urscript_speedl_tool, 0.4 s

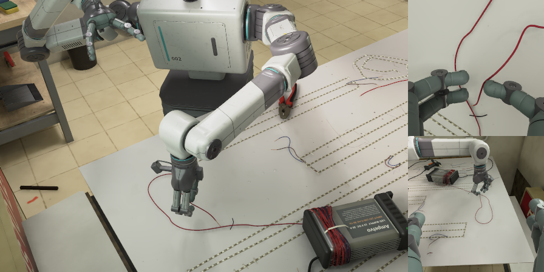R -285 546 1095, 48 37 -79, -86 0 -52, 126, tips 0 -75 146, 12 74 147, -12 74 147. L -98 819 737, -1 100 -2, 30 3 95, 16, tips 0 17 130, 12 -16 130, -12 -16 131. Camera 875, -5 63 78, 100 7 0

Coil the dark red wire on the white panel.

speedl(in_tool([0.000, 0.000, 0.000, 0.00, 0.00, 0.00]), a=5) # right
rq_move(0) # right
set_thumb([0.000, 0.000, 0.000]) # right
set_index([0.000, 0.000, 0.000]) # right
set_middle([0.000, 0.000, 0.000]) # right
speedl(in_tool([-0.014, 0.018, -0.045, 0.07, 0.03, -1.27]), a=5) # left
rq_move(224) # left
set_thumb([0.000, 0.000, 0.000]) # left
set_index([0.000, 0.000, 0.000]) # left
set_middle([0.000, 0.000, 0.000]) # left
